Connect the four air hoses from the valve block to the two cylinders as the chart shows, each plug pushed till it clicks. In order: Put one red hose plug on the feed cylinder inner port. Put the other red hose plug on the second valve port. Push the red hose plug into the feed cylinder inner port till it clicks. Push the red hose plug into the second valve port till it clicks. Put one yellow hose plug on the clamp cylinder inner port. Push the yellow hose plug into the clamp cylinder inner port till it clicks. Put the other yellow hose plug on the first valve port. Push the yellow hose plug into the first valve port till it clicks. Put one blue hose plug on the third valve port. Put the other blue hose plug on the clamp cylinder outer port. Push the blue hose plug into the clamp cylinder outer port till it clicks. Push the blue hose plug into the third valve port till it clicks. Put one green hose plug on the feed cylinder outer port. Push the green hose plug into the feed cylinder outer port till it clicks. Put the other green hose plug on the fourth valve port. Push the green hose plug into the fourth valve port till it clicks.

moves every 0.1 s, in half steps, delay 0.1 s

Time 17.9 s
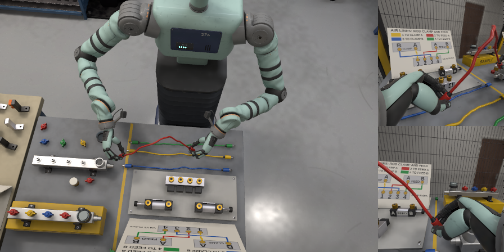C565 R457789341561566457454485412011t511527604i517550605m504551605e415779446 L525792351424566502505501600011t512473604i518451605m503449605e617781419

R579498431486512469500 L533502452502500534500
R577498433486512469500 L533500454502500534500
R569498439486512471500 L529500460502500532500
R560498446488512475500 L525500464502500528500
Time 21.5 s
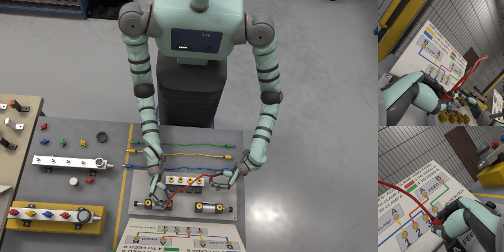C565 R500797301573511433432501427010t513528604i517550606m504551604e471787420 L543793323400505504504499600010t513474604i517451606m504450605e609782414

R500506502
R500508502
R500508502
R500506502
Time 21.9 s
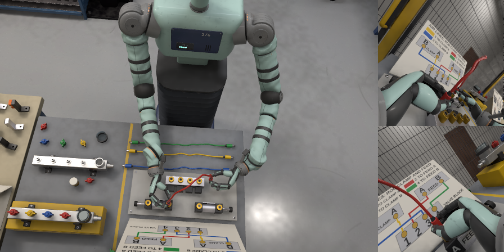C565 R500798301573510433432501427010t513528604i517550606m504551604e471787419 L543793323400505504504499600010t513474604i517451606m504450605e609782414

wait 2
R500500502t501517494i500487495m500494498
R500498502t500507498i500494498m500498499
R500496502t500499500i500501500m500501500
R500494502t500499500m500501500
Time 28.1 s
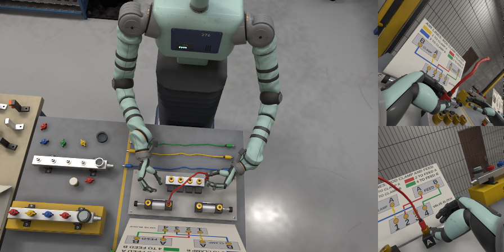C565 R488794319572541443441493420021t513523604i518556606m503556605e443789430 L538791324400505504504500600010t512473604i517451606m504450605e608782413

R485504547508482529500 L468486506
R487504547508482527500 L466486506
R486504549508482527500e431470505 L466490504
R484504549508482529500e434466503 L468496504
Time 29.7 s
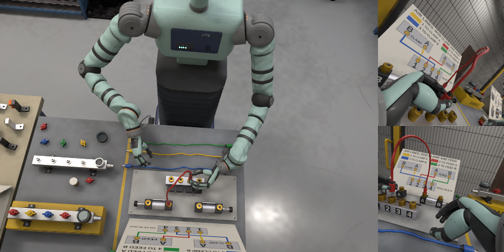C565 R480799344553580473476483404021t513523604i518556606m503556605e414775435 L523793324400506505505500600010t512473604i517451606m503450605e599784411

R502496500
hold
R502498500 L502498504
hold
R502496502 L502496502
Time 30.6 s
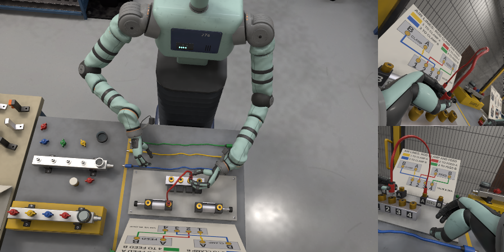C565 R480799344553580473476483404021t513523604i518556606m503556605e414775434 L523794325400504505505500600010t512473604i517451606m503450605e599785412

L500506502
L500508502t502479492m500505498
L502508502
L500506502
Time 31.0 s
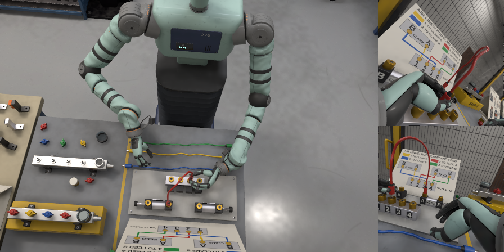C565 R480799344553580473475483404021t513523604i518556606m503556605e414775434 L523796324400503505505500600010t512473604i517451606m503450605e596785412

hold
hold
hold
L502502502
L502504502
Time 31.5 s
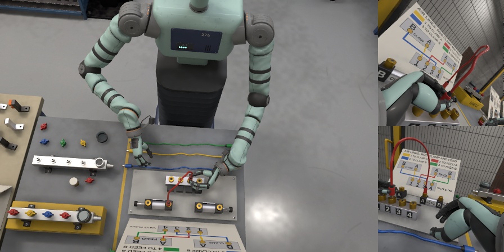C565 R480799344553580473475483404021t513523604i518556606m503556605e414775434 L523796324400503505505500600010t512473604i517451606m503450605e595786412

L500506502
L500508502
hold
hold
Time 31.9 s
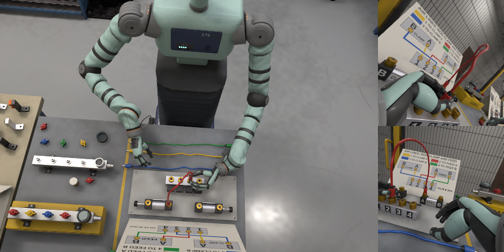C565 R480799344553580473475483404021t513523604i518556606m503556605e414775434 L523798324400502505505501600010t513473604i517451606m503450605e595786412

hold
Lt500483494i500512495m501504498
L502496502t500493498i500505498m500502499
Lt500501500i500499500m500499500
L500494502500500498500t500501500
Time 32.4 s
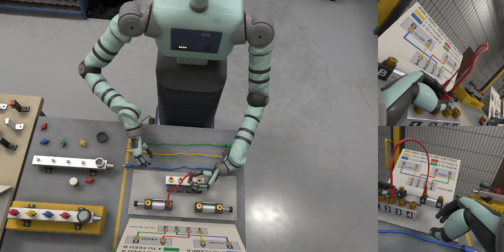C565 R480799344553580473475484404021t513523604i518556606m503556605e414775434 L523797324400503505505500600012t513474605i517450606m503449605e595786412

L500488502499500488500t500502500i500498500m500498500
L500480502498500478500t500502500i500498500m500497500
L500478502498500474500t501503500i499496500m500496500
L500480502498500474500i500496500m500497500
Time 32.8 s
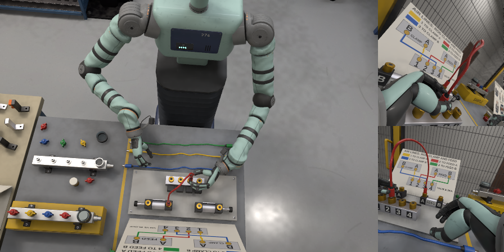C565 R480799344553580473475483404021t513523604i518556606m503556605e414775434 L523795324402517504505501600017t513477605i517447606m503446605e604781409

L502488502499502484500t500501500
Lt500499500
Li501499500
hold
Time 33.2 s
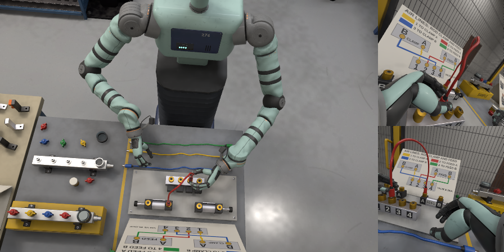C565 R480799344553580473475484404021t513523604i518556606m503556605e414775434 L523794324403524505505500600020t513477605i517444606m503445605e609777405

Lt500496500i501505500m501502501
L502496502500498500500t500494500i500507500m501504501
Lm500505500
Li500507500m500506500
Lt499501499i500507499m500506499
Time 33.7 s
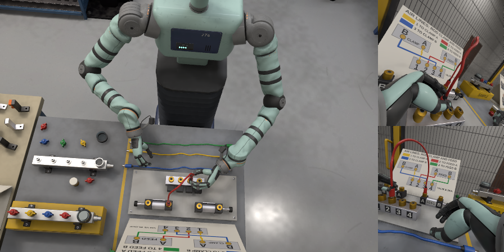C565 R480799344553580473476483404021t513523604i518556606m503556605e414775434 L523794324403524504504500600012t513474605i518450606m503448606e609776405

Li500507499m500501499
Lt500493498i500503498m500502498
Lt501485496i500504498m500502498
L500496504t501480495i499509496m500505498
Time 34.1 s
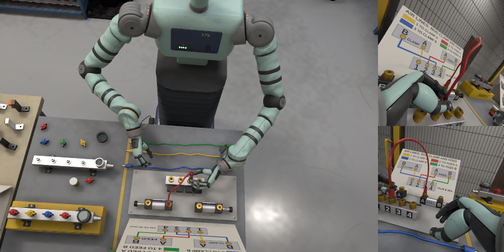C565 R480799344553580473475483404021t513523604i518556606m503556605e414775434 L523794324403524504504500600010t513475604i518455605m503450605e609776405

L500498504t501486496i499507497m500504498
L500502504m500504499
L500506504i499507497
L500512502t499487495i499508496m501505498
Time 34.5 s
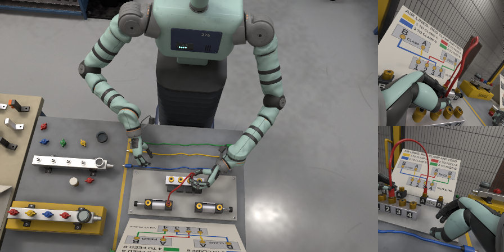C565 R480799344553580473476483404021t513523604i518556606m503556605e414775434 L523794325403524504504501600006t515470604i518454605m503450605e609777405

L500516502t499486495i499510496m501506498
L500518502500500498500t498485495
L500520504t497486495
L500522504
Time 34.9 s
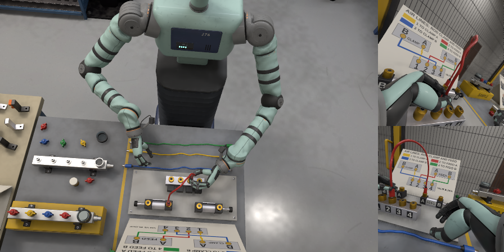C565 R480799344553580472475483404021t513523604i518556606m503556605e414775434 L523795324403524504504501600005t519468604i518453605m504449605e607778406

hold
L502518502
hold
hold
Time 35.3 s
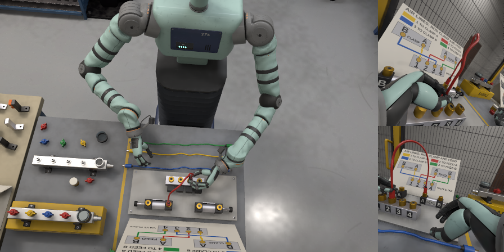C565 R480799344553580472475483404021t513523604i518556606m503556605e414775434 L523797325403524504505501600005t519468604i518453606m504449606e606779407

hold
L504504502m500507497
L504498502t495493497i499506497m500504498e513490493
L504496502t494503500i500497499m500498499e511488493
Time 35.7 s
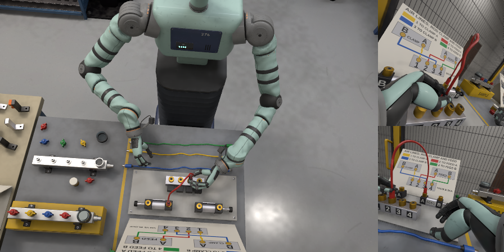C565 R480799344553580473475484404021t513523604i518556606m503556605e414775434 L523796325403524504504501600005t518469604i518453605m504449606e607778406

L504494502t495508501i500491500m500495500
L510492503t495509501i500490500m500495500
L516492503t495508500
L524488502i500497500
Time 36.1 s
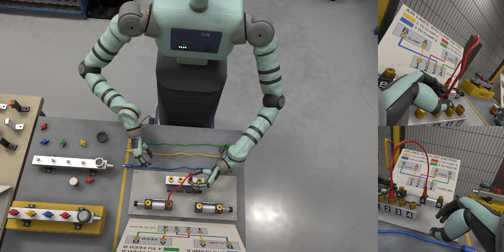C565 R480799344553580473476483404021t513523604i518556606m503556605e414775435 L524796325403524504504501600020t513477605i517444605m504444605e609776406

L536484499t499501500
L544482499
L546482499t501499500
L530486500t501499500
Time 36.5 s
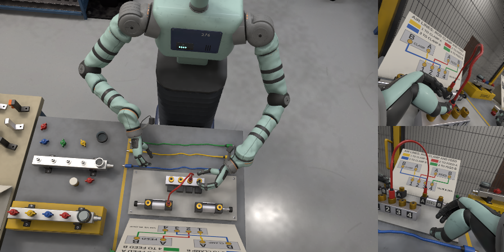C565 R480799344553580473476483404021t513523604i518556606m503556605e414775435 L533793324403525504504500600022t512478605i518444605m504444605e615775408

hold
hold
hold
hold
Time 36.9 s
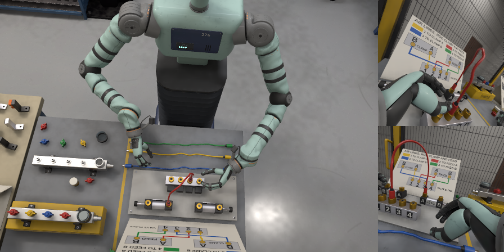C565 R480799344553580473475484404021t513523604i518556606m503556605e414775435 L535792324403524504504500600021t513478604i518444605m504444605e616775408

R498498500 L507498511499500490500t500501500i500499500m500499500
R494498498 L515498517499500480500
R492496495 L519498521498500472500
R492496495 L520498526498500470500e561404462
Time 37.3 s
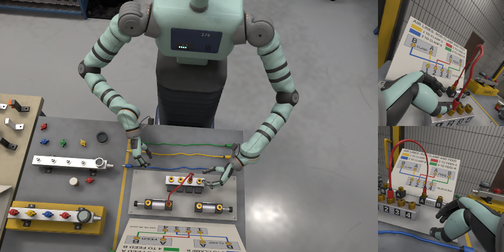C565 R479799343553580473475484404021t513523604i518556606m503556605e413774434 L537793327407537504504501600023t513479604i518443605m504443605e625764404

R492498495 L522496530498502470500
R492498493 L522494530498502468500
R490496493500500502500 L522496528497498464500
R490496495 L522498528497498464500
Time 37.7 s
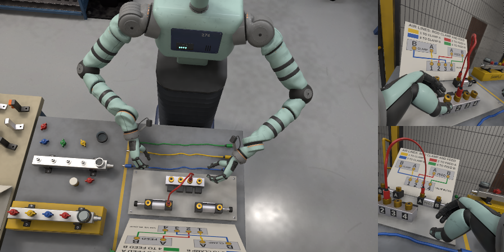C565 R477799341552581473476483404021t513523604i518556606m503556605e413773433 L543793333420559503504501600023t513479604i518443605m504443605e631760406

R490498493 L522498528498500466500
R489498491 L522500528498500466500
R488498493 L520500527496500466500
R490498493 L520498527497500464500
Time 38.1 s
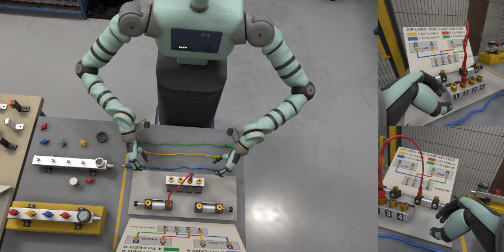C565 R475799339552581473476483404021t513523604i518556606m503556605e412772432 L548795338438578501504502600023t513479604i518443605m504443605e634758409

R490496493 L520498527499500464500
R490496495 L520500527498500466500
R492498495 L520500527498500466500
R492498495 L520498527499500464500
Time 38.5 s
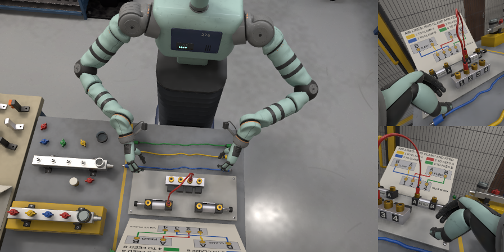C565 R473799338552581473476483404021t513523604i518556606m503556605e411771431 L553795344461592499504503600023t513479604i518443605m504443605e635755407

R492498495 L520500527499500464500
R492496495 L520502529499500464500
R492496495 L520504529498500466500
R494498496 L520508527498500466500
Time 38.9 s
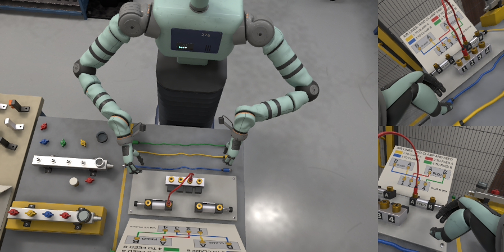C565 R471799336552581473476483404021t513523604i518556606m503556605e410769431 L559796350487599497504503600023t513479604i518443605m504443605e635754405

R494498498 L518514525498500466500
R494496498 L516522523498500470500
R496496498 L513532517500500478500
R496498498 L509538511501500488500
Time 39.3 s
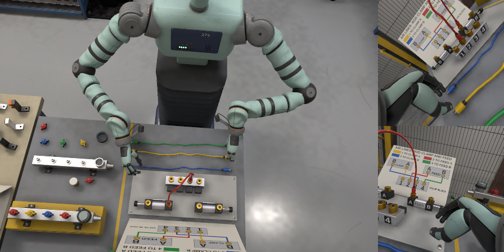C565 R470799335552581473476483404021t513523604i518556606m503556605e410769430 L563802354508600496505504600023t513479604i518443605m504443605e632757404

L506526506500500494500
L502508504
R500496502
hold
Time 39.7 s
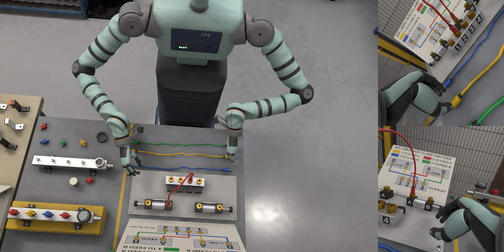C565 R470799335552581473476483404021t513523604i518556606m503556605e410768430 L564806355511599496505503600023t513479604i518443605m504443605e631758405

L500498502
L500510500
L498524500
L496532500
L498532500
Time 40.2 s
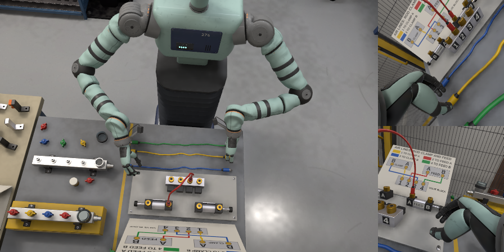C565 R470799335552581473476483404021t513523604i518556606m503556605e410768430 L564811355511599496505503600023t513479604i518443605m504443605e630761406

L498526502
L498518502
L500510502
hold
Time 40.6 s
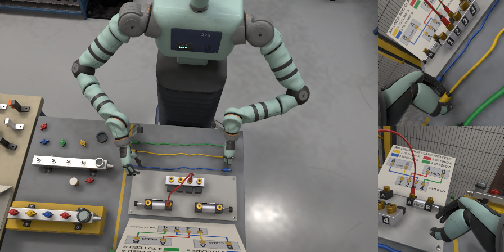C565 R470799335552581473476483404021t513523604i518556606m503556605e410768430 L563815354511599496505503600023t512479604i518443605m504443605e629763407

hold
hold
L502498500t500496500i500504500m500505500
hold
Lt500495500i500504500m500505500
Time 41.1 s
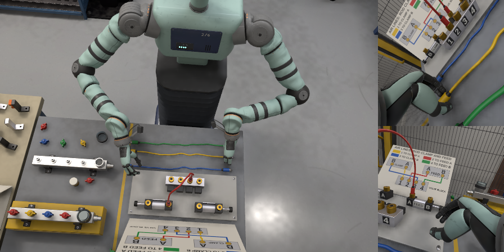C565 R470799335552581473476483404021t513523604i518556606m503556605e410768430 L563815355511599496505503600019t512477604i518445605m504446605e629763407

Lt500495500i500504500m500505500
Li500504500m500505500
Lt501495500i500504500m500503500
Lt501500500i500505500m500500499
